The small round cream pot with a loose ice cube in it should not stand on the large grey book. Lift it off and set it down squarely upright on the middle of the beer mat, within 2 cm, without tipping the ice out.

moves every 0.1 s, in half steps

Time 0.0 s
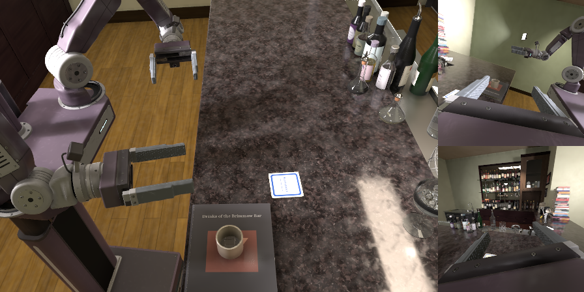C546 R477623356598507520521477405110e381566365 L457646461511507401401496489110e422589505

R498498498 L498498498
L503502490502500502500
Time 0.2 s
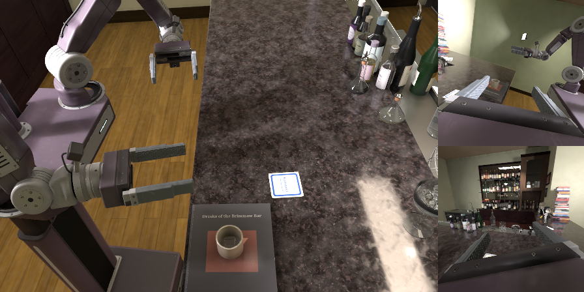C546 R477623356598507520521477405110e381566365 L457646461511507401401496489110e422589505

L510506475508500503500
L519514457514500505500
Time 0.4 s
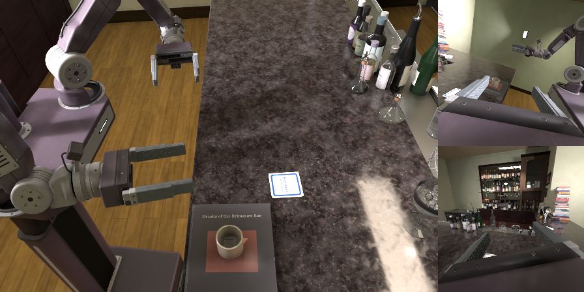C546 R477623357598507520521477405110e381566365 L459647458511511401401495489110e423588503

R498500498 L528522436521500509500
L537530419525500510500
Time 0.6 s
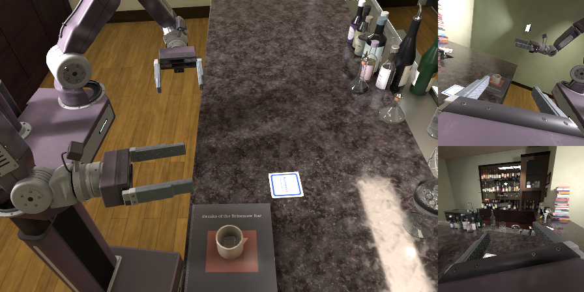C546 R477623357598507520521477405110e381566365 L463650451510519402401492489110e424586499

L542536409529500512500
L544538403531498512500
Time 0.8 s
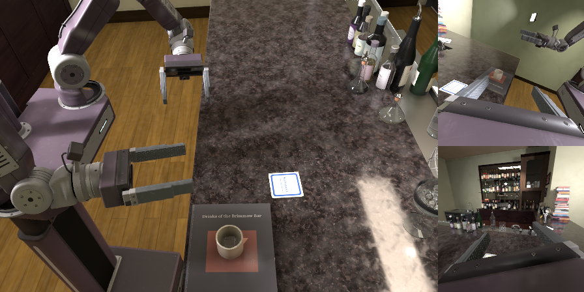C546 R477623356598507520521477405110e381566365 L467654441508529405401488488110e426584492

L544538403533496510500
L540538403533496510500
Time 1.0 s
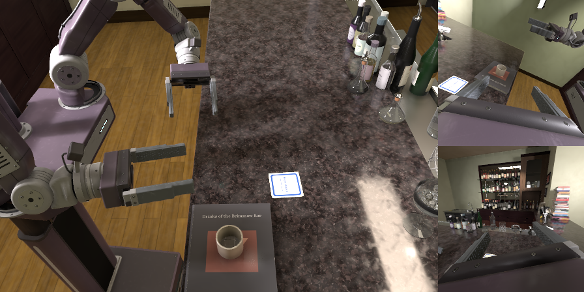C546 R477623356598507520521477405110e381566365 L472659430508541409402486486110e427582484

L538538403531494510500
L538538401531492508500
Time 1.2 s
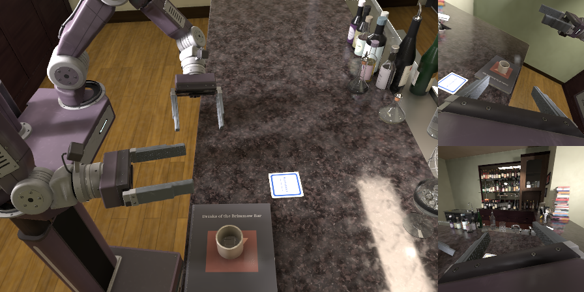C546 R477623356598507520521477405110e381566365 L476663420507550414403484483110e428582476

L536538402530492506500
L532538402530490504500
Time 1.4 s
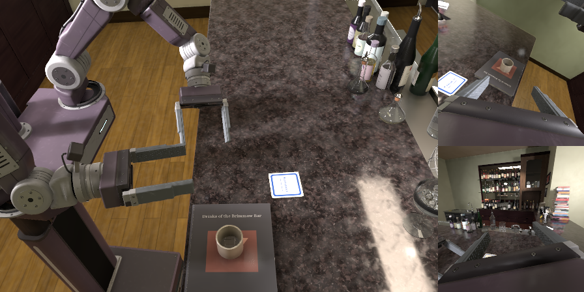C546 R477623356598507520521477405110e381566365 L480667409508560420404484479110e429582468

L530540402530490502500
L526540400528488502500
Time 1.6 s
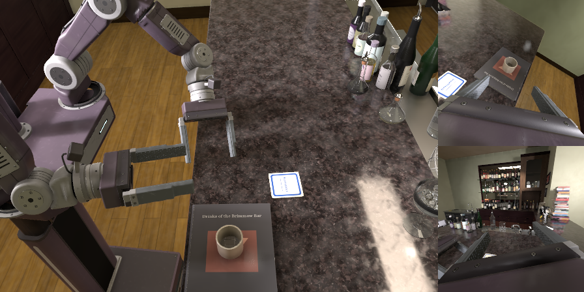C546 R477623356598507520521477405110e381566365 L483672399509568428405485474110e429583461

L524540400526486500500
L522542400522484497500
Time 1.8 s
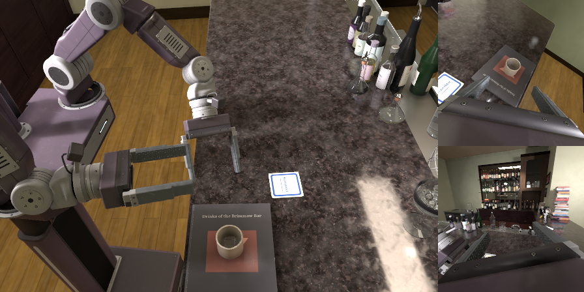C546 R477623356598507520521477405110e381566365 L486676388512575435406487468110e430586453

L520542401520484493500
L514540409517486491500
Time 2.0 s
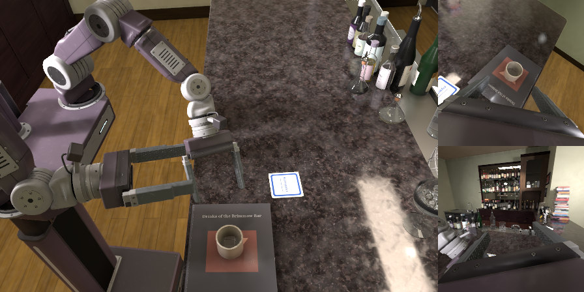C546 R477623356598507520521477405110e381566365 L488681378517579441408492462110e430589445

L511534419513486489500
L506526437507488492500
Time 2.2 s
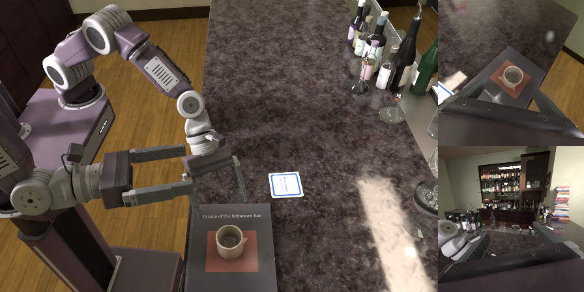C546 R477623356598507520521477405110e381566365 L489685370522581446409497458110e429593438

L503516456503492492500
L503508478502496494500
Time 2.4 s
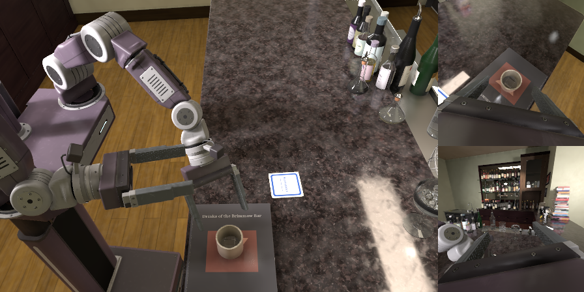C546 R477623356598507520521477405110e381566365 L489686365525581447410499456110e429596434

L500502494
hold
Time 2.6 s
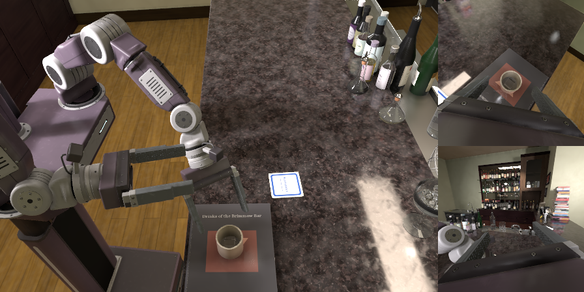C546 R477623356598507520521477405110e381566365 L489687365526581447410500455110e429596433

L498498502
hold
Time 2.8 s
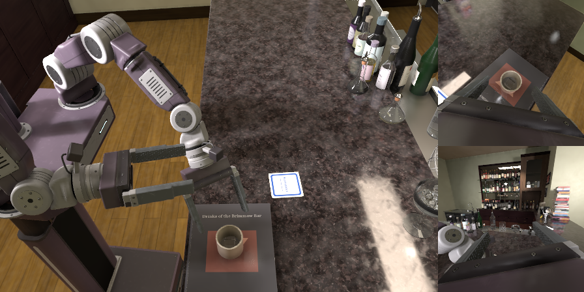C546 R477623356598507520521477405110e381566365 L489686365526581447410500455110e429596433

L500506498
L504520494
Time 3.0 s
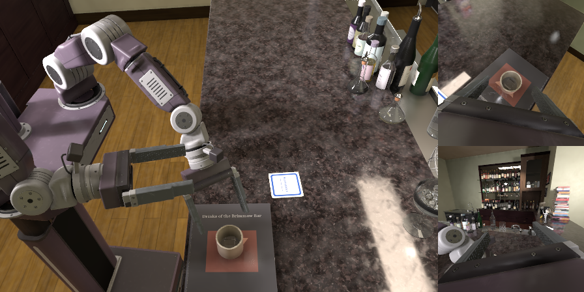C546 R477623356598507520521477405110e381566365 L490688364526581447410500456110e429597433

L507536486
L509550479
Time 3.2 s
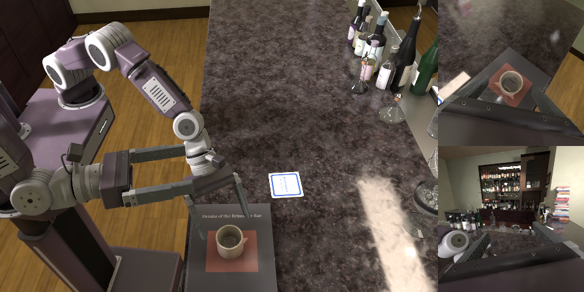C546 R477623356598507520521477405110e381566365 L491692362526581447410500456110e430600431

L511554477
L511552477
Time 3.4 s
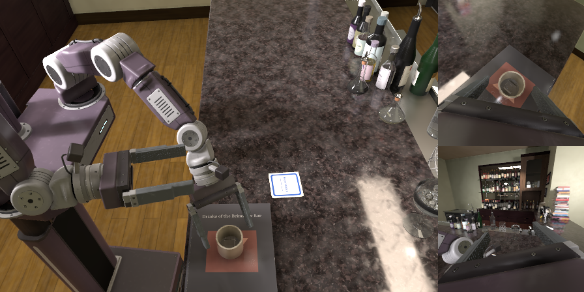C546 R477623356598507520521477405110e381566365 L492698360526581447410500456110e432606429

L509542481
L505530486
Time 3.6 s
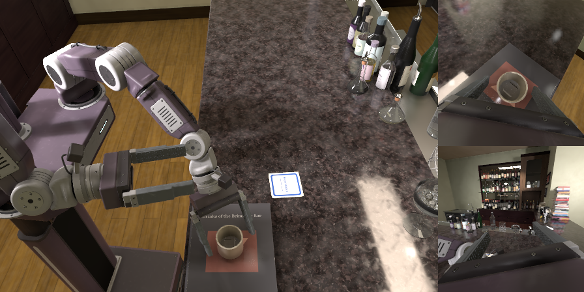C546 R477623356598507520521477405110e381566365 L493703358526581448410500456110e433611427

L501516492
hold
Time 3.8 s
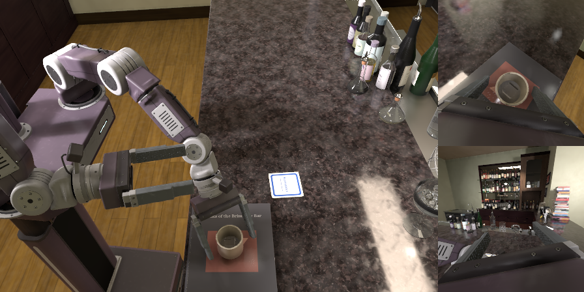C546 R477623356598507520521477405110e381566365 L493705357526581447410500456110e434614426

hold
L498498504500500500460
L500498504500500500460
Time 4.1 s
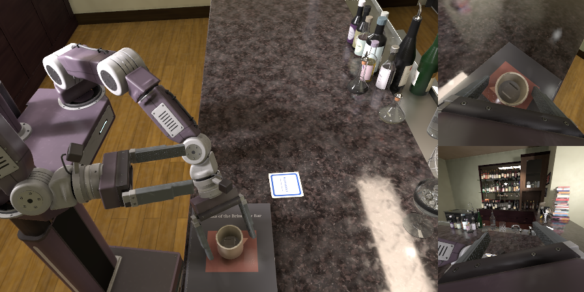C546 R477623356598507520521477405110e381566365 L493704357526581447410500456110e434614426

L500498502500500500460
L498498502500500500460
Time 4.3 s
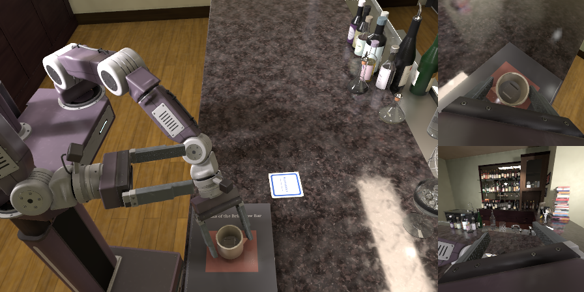C546 R477623356598507520521477405110e381566365 L494704357526581447410500455074e434614426

L496498502500500500460
L496498502500500500490
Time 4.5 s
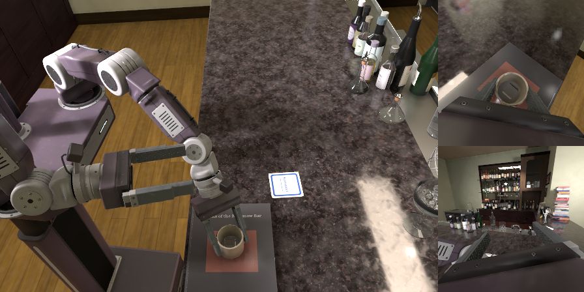C546 R477623356598507520521477405110e381566365 L494704357526581448410500455066e434614426

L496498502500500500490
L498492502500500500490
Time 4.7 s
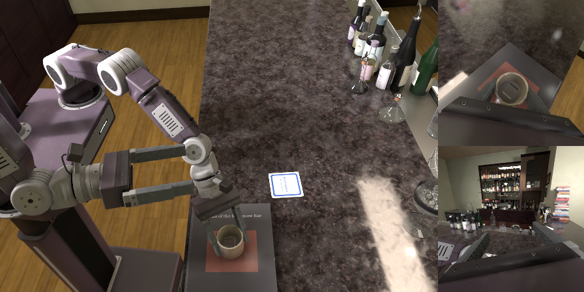C546 R477623356598507520521477405110e381566365 L493704357526581448411500455066e434614426

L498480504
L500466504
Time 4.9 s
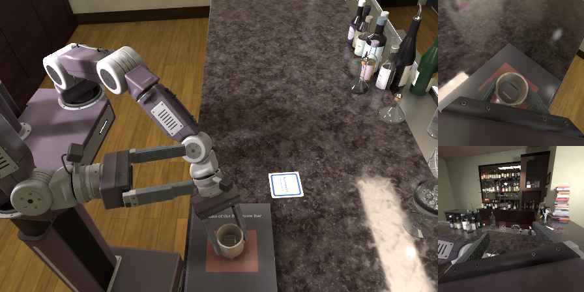C546 R477623356598507520521477405110e381566365 L494702357526581448410500455066e434613426

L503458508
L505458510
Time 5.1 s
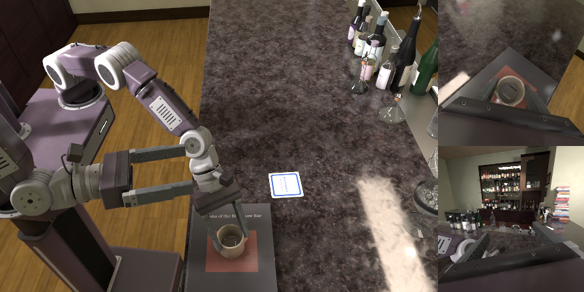C546 R477623356598507520521477405110e381566365 L494698357526581448411500455067e433611427

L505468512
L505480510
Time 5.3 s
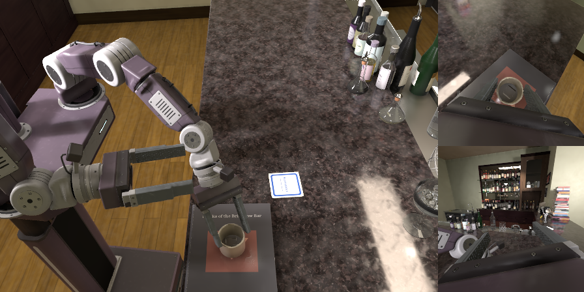C546 R476623356598507520521477405110e381566365 L495695358526581448411500455068e433609428

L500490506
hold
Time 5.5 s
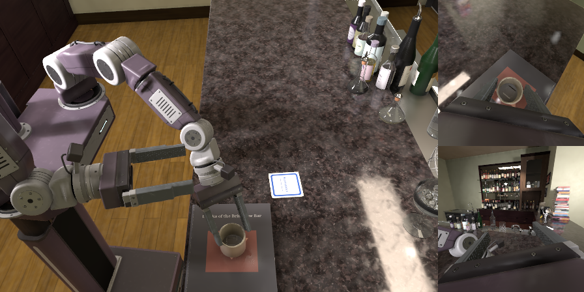C546 R477623356598507520521477405110e381566365 L495694358526581448411500455068e433608428

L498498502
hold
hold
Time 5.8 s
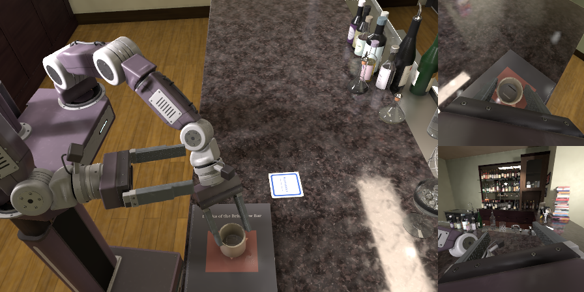C546 R477623356598507520521477405110e381566365 L495694358526581448411500455068e433608428

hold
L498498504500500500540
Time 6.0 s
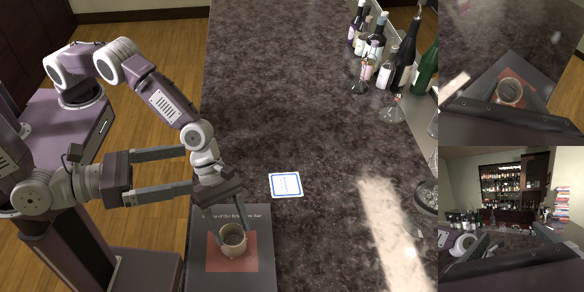C546 R477623356598507520521477405110e381566365 L495694358526581448411500455066e433608428

L498498504500500500540
L498498504500500500540
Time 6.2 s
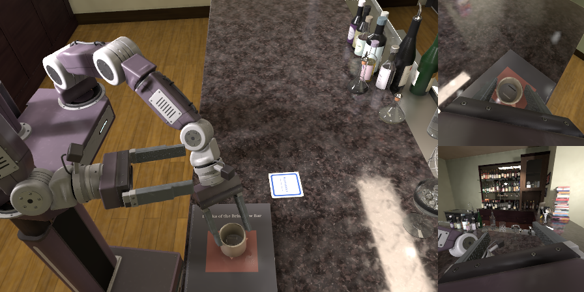C546 R477623356598507520521477405110e381566365 L495694358526581448410500455086e433608428

L498498502500500500540
hold
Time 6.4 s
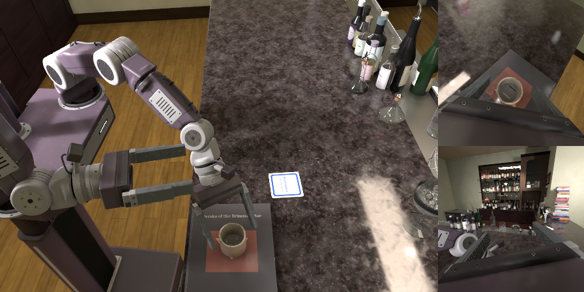C546 R477623356598507520521477405110e381566365 L495694358526581448410500455106e433608428

hold
hold
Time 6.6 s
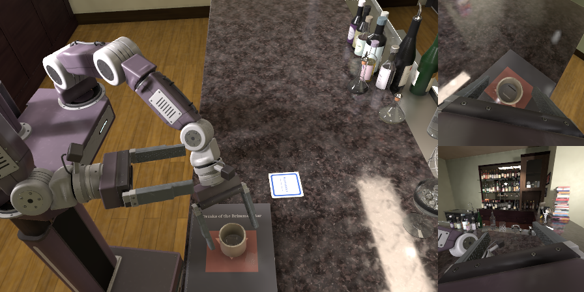C546 R477623356598507520521477405110e381566365 L495695358526581448410500455110e433608428

L498506502
L498516502498498498500
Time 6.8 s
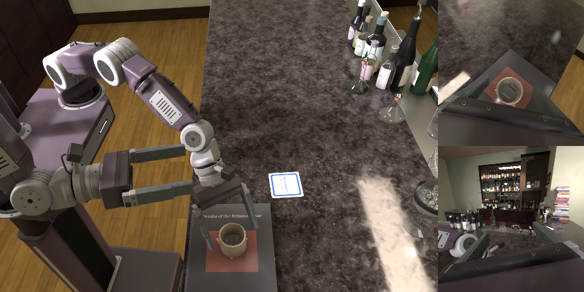C546 R477623356598507520521477405110e381566365 L495696358526581448411500455110e433609428

L498528502
L498536502
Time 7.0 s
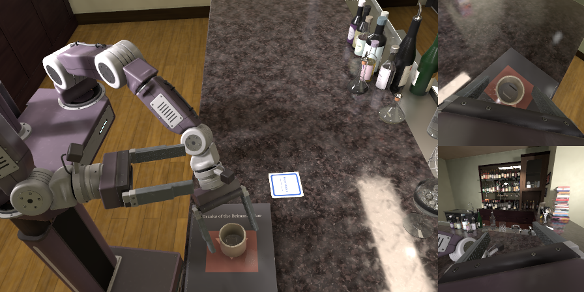C546 R477623356598507520521477405110e381566365 L495699358527581447411500455110e433610428

L500534500
L500528500
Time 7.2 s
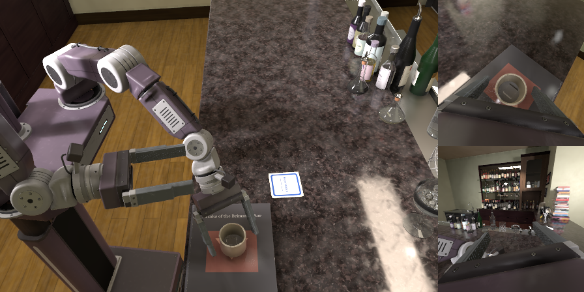C546 R477623356598507520521477405110e381566365 L495703358527581447411500455110e434613427

L498516502
hold
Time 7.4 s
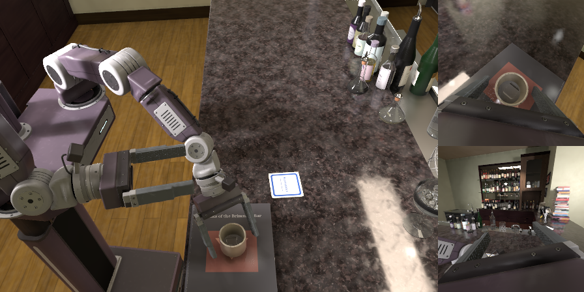C546 R477623356598507520521477405110e381566365 L495705358527581447411500455110e434615427

L496498502500498500500
L498496502500498500460
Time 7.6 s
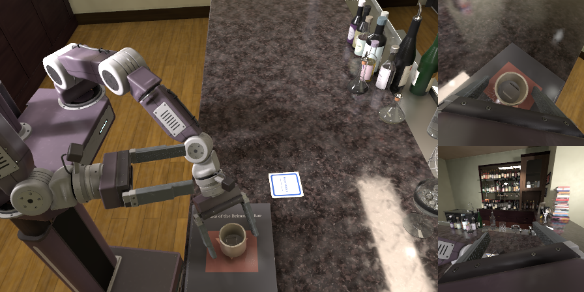C546 R477623356598507520521477405110e381566365 L495704358527581448411500454110e434614427

L498498502500500500460
L498498502500500500460
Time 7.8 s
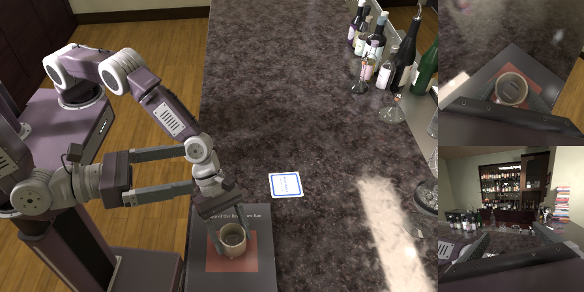C546 R477623356598507520521477405110e381566365 L495704358527581448411500454066e434615427

L498498502500500500460
L498498502500500498490
